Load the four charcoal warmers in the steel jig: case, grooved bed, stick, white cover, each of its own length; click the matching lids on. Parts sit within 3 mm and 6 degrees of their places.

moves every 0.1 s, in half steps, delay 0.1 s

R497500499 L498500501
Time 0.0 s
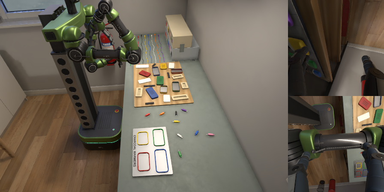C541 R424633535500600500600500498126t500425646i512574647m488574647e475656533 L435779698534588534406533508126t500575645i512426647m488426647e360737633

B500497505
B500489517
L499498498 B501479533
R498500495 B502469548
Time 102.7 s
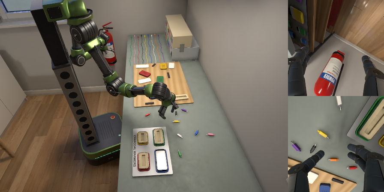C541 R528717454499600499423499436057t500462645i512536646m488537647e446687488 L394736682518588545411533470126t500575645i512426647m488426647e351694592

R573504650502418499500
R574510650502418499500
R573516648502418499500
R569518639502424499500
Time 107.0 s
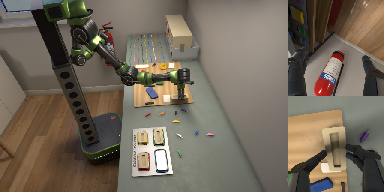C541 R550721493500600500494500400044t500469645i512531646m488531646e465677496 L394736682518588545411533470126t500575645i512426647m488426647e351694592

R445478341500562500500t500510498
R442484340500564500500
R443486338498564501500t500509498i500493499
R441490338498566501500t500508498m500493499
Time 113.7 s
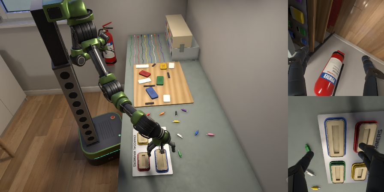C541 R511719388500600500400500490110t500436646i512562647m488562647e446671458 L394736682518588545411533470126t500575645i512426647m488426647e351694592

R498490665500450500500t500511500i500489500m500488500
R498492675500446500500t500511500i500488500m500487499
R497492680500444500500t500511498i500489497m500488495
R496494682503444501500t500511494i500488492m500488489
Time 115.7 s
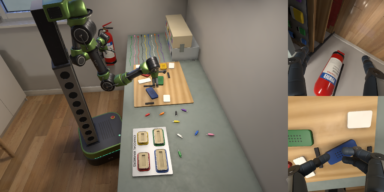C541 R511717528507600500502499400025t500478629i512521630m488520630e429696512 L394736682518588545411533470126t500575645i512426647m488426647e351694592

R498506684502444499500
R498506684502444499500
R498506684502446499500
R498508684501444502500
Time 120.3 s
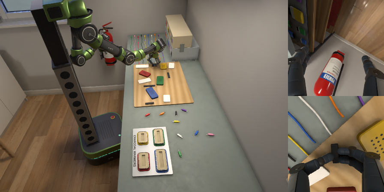C541 R511734618500600500583500445007t500487629i512512631m488511631e459672554 L394736682518588545411533470126t500575645i512426647m488426647e351694592

Rt500502500
R497498499
R497496499
R497492499
R497486499
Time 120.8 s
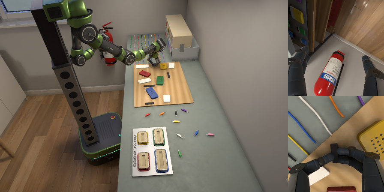C541 R511734618500600500583500445007t500487629i512511631m488511631e459672554 L394736682518588544411533470126t500575645i512426647m488426647e351694592

R497480497
R497468492500502500500t500504498
R497456486500506500500
R495444463501514502500t500506497i500496498m500496498
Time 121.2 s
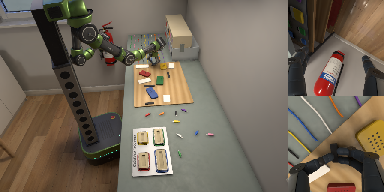C541 R510731618500600500583500445007t500487629i512510630m488510631e458673554 L394736682518588544411533470126t500575645i512426647m488426647e351694592

R491438433503524501500
R486444392503538501500t500507496m500495497
R481458360501550502500i500495497
R479470335501560502500
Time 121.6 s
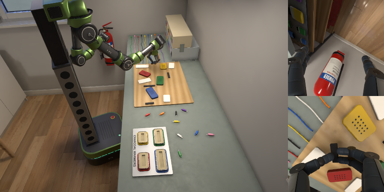C541 R509722607500600501574501433006t500487629i512510630m488510631e455679547 L394736682518588544411533470126t500575645i512426647m488426647e351694592

R476480323501564502500t500508495i500494497m500494497
R476484322501566502500
R474486322501566502500t500509494m500493496
R474488322501566502500t500510494i500493496
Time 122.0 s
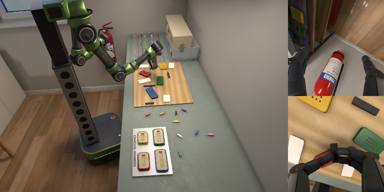C541 R506718576499600502543502410006t500487629i512510630m488510631e439692526 L394736682518588545411533470126t500575645i512426647m488426647e351694592

R476490322501564502500
R476490322501566502500t500511494i500492496m500492496
R476492322500566500500
R476494322500566500500t500512492i500491495m500491495
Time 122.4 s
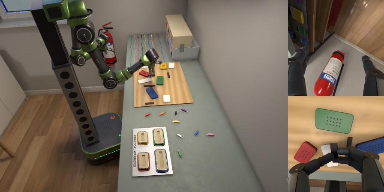C541 R503716551499600504512504401006t500487629i512511630m488510631e429696518 L394736682518588545411533470126t500575645i512426647m488426647e351694592

R475496320500566500500
R475496320502566499500
R475498320500566500500t500513491i500490494m500489494
R476500322500566500500
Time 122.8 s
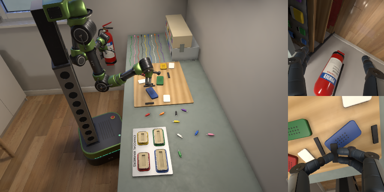C541 R499716523501600505476505403006t500487629i512511631m488511631e418698512 L394736682518588545411533470126t500575645i512426647m488426647e351694592

R478502321500566500500t500514490i500489494m500489493
R477504319499566498500
R477506319499566498500
R477506319499566498500t500515489i500488493m500488493
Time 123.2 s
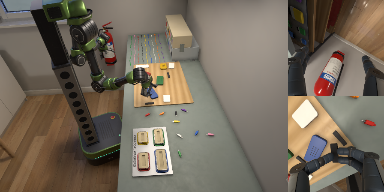C541 R496716494503600506443506418006t500487629i512511631m488511631e414698511 L394736682518588545411533470126t500575645i512426647m488426647e351694592

R477508319499566498500
R475508320499566498500t500516488i500487492m500487492
R475510320497566499500
R476510317497566499500t500517487m500486491
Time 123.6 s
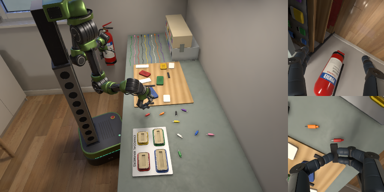C541 R492717466506600505417508445006t500487629i512511630m488511631e415698507 L394736682518588545411533470126t500575645i512426647m488426647e351694592

R476512317497566499500
R477516325499562498500t500518487i500486492m500485491
R479526342497556499500
R482536373497546499500t500519485i500485491m500485490
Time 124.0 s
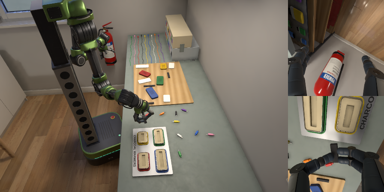C541 R489719438508600503403509477006t500487629i512511631m488511631e420696499 L394736682518588545411533470126t500575645i512426647m488426647e351694592

R486546409497532499500
R491542446498520501500
R497528474
R498514490
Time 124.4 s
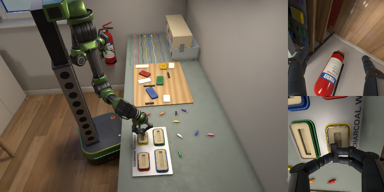C541 R487726423509600501401509495006t500487629i512511631m488511631e421695493 L394736682518588545411533470126t500575645i512426647m488426647e351694592

hold
hold
hold
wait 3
R499496503
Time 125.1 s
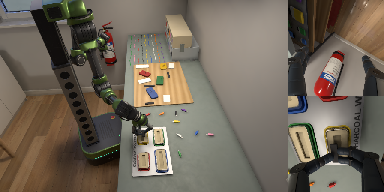C541 R487727423508600500400508495006t500487629i512511631m488511631e421695493 L394736682518588545411533470126t500575645i512426647m488426647e351694592

hold
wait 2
R495502493499502498500
R490504484
R489510481
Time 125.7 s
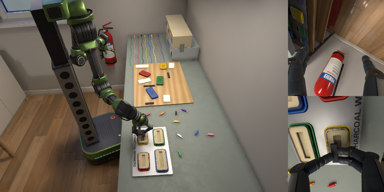C541 R487727422509600500400509496006t500487629i512511631m488511631e421695493 L394736682518588545411533470126t500575645i512426647m488426647e351694592

R489512483500502500500
R492514490
R494514496
R497512499
